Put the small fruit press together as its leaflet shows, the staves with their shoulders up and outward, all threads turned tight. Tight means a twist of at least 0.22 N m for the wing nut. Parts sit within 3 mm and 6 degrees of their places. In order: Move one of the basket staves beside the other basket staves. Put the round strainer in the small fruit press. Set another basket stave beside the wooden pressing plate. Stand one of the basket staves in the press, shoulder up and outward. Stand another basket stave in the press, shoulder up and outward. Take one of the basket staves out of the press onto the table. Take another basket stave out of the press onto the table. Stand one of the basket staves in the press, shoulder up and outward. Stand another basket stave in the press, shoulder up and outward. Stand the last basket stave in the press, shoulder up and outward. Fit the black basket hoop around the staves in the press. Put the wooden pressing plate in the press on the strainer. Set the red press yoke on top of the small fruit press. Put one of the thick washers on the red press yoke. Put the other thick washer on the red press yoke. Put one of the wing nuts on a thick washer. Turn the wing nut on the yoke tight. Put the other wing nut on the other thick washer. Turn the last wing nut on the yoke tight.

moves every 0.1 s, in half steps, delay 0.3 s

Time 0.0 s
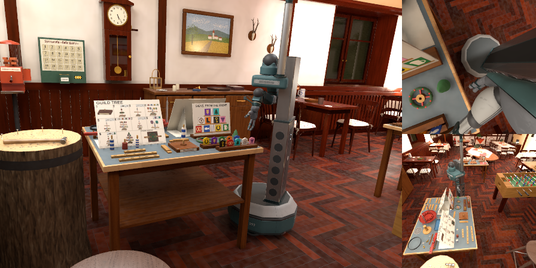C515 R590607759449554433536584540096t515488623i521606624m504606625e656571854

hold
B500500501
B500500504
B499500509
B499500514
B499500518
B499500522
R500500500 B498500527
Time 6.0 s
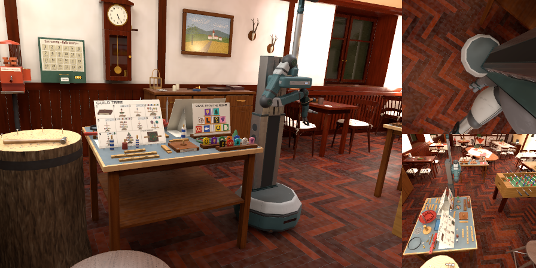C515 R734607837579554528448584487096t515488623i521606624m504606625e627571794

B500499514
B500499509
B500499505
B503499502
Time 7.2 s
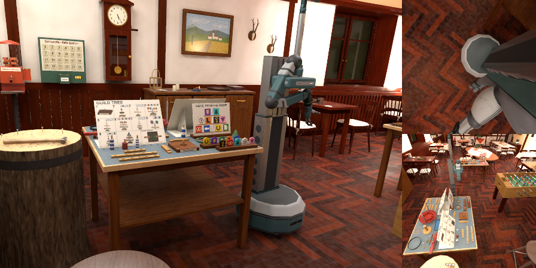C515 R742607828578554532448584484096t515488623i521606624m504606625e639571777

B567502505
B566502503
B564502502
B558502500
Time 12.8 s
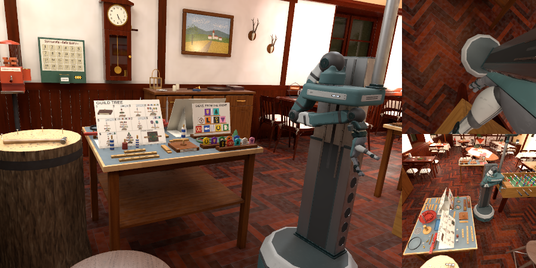C515 R693607557534554423483584551096t515488623i521606624m504606625e643571661

hold
hold
hold
hold
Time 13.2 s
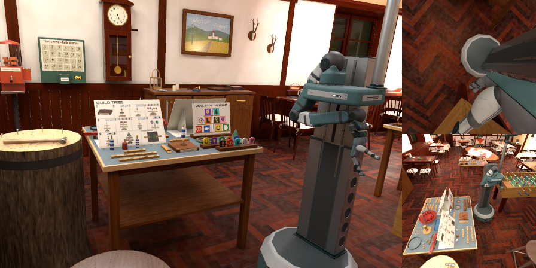C515 R693607557533554423483584551096t515488623i521606624m504606625e643571661

hold
B500500500
hold
hold
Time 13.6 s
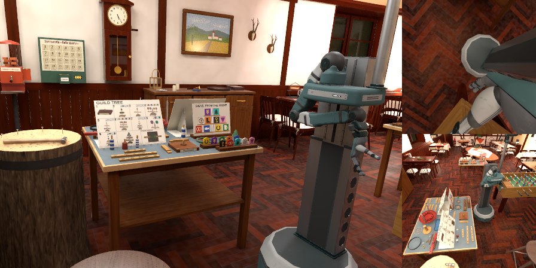C515 R693607557533554423483584551096t515488623i521606624m504606625e643571661

hold
R499502503
R496504506
R495506509
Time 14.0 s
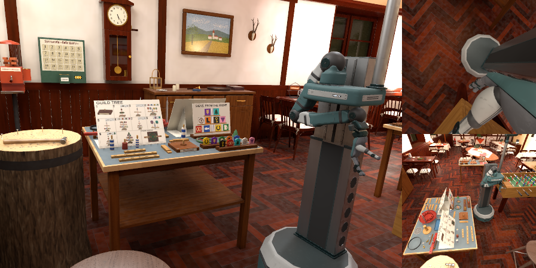C515 R693607557533554423483584551096t515488623i521606624m504606625e643571661

R495508509
R495508509
R495506509
R495504507
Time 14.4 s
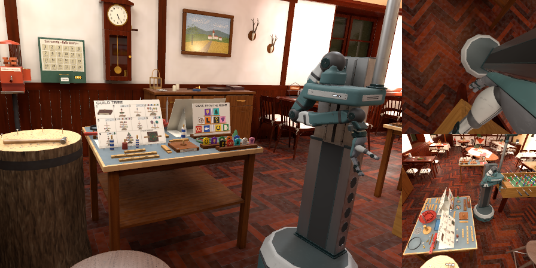C515 R692608558533554423483584551096t515488623i521606624m504606625e642570663

R496504506
R499502503
hold
hold
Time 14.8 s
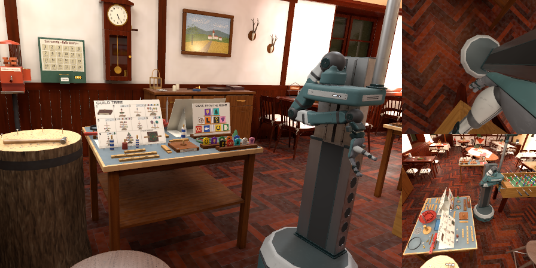C515 R691609560533554423483584551096t515488623i521606624m504606625e641568665

hold
hold
R498500501
hold
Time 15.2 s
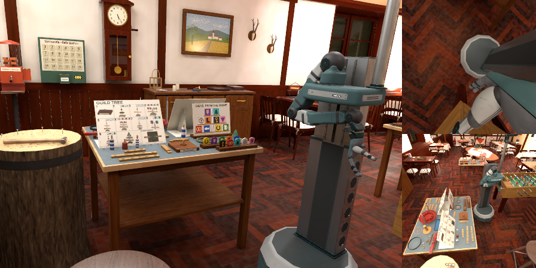C515 R691609560533554423483584551096t515488623i521606624m504606625e641568665

hold
hold
hold
R501502502
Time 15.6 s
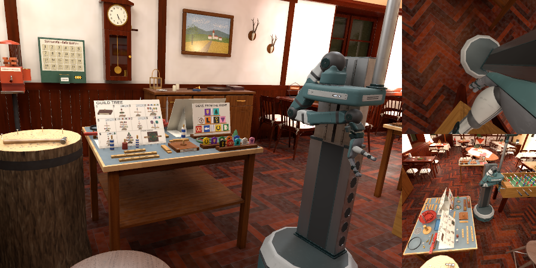C515 R691609560533554423483584551096t515488623i521606624m504606625e641568665

hold
R500500500
hold
hold
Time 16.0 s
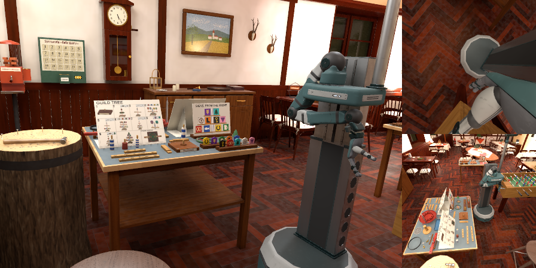C515 R691609560533554423483584551096t515488623i521606624m504606625e641568665

hold
hold
hold
hold
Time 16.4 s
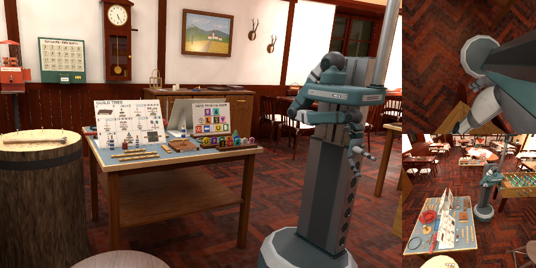C515 R691609560533554423483584551096t515488623i521606624m504606625e641568665

hold
hold
R500500500498496501500
R504500500498484505500
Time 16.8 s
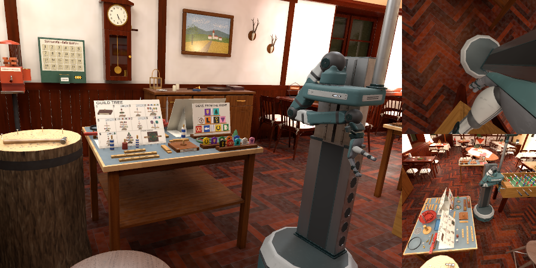C515 R691609560533554423483584551096t515488623i521606624m504606625e641568665

R509498500495468512500
R511498499494458514500
R509498500495466512500
R504498500496484506500
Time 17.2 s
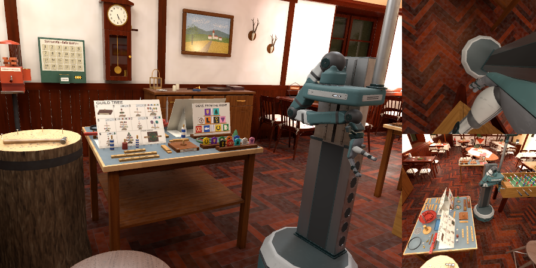C515 R692609560538554425476584549096t515488623i521606624m504606625e641568665

R500500500498496501500
R500500500
hold
hold
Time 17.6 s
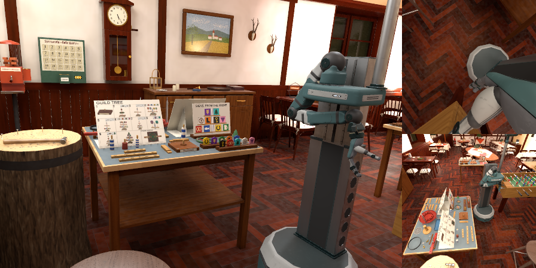C515 R694609561549554432462584539096t515488623i521606624m504606625e641568665

hold
hold
hold
hold
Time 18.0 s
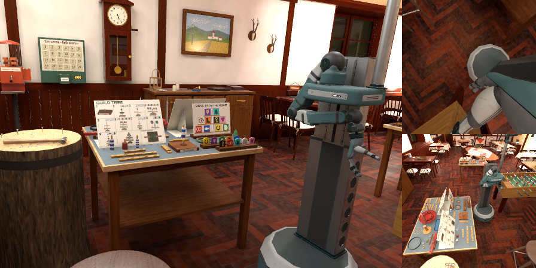C515 R694609561549554432462584539096t515488623i521606624m504606625e641568665

hold
hold
hold
hold
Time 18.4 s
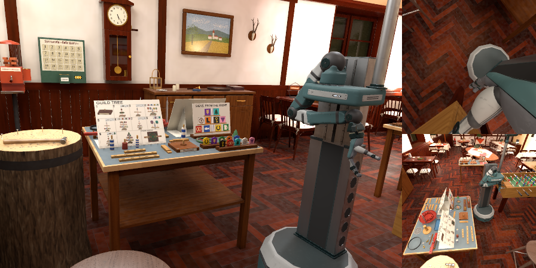C515 R694609561549554432462584539096t515488623i521606624m504606625e641568665

hold
R500518500
R500538500503500501500
R498558501
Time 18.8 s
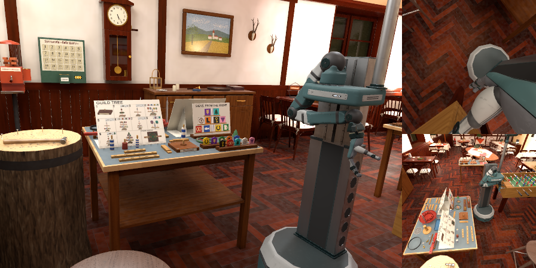C515 R694609561549554432462584539096t515488623i521606624m504606625e641568665

R497576504504500503500
R495592512505500502500
R492598515505500502500
R490600521504500503500
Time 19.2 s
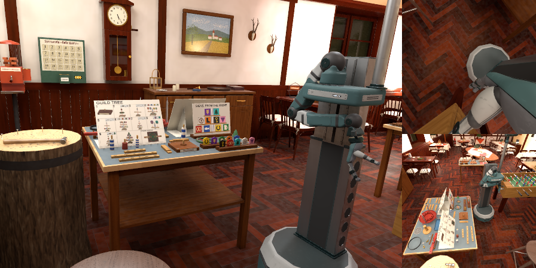C515 R694619561548555432462583541096t515488623i521606624m504606625e641568665

R486602527505500502500
R483600533506500504500
R480598537
R478594542505500502500
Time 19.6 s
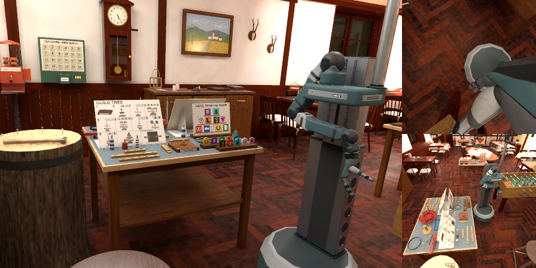C515 R692640564547558434460581543096t515488623i521606624m504606625e641568665

R476592547506500504500
R475590553506500504500
R472588556505500502500
R472578556505500502500
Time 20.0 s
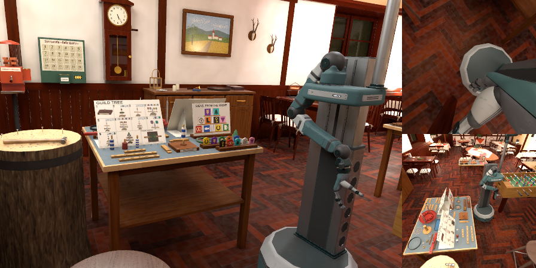C515 R688662572546562436459579546096t515488623i521606624m504606625e641568665

R472566552505500502500
R478550542504500503500
R485534532
R493516517
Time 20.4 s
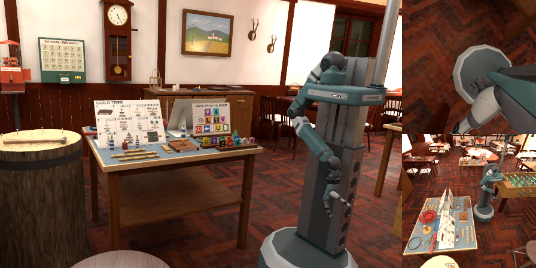C515 R682680584545565439457576549096t515488623i521606624m504606625e641568665

R496506506
hold
hold
hold
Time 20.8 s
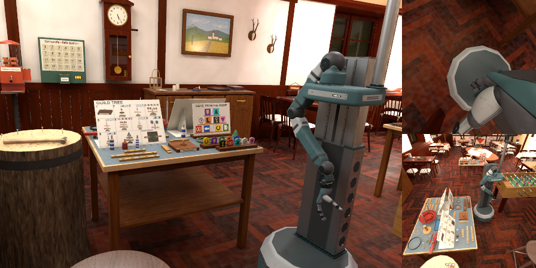C515 R679686590545566439457575550096t515488623i521606624m504606625e641568665

hold
hold
hold
hold
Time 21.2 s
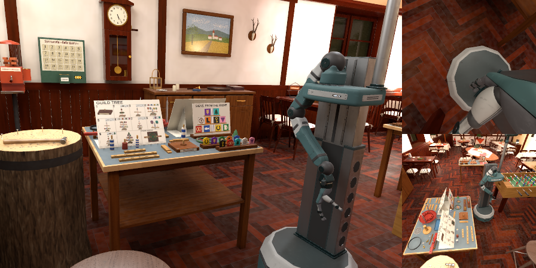C515 R679686590545566439457575550096t515488623i521606624m504606625e641568665

hold
R500498500
hold
hold
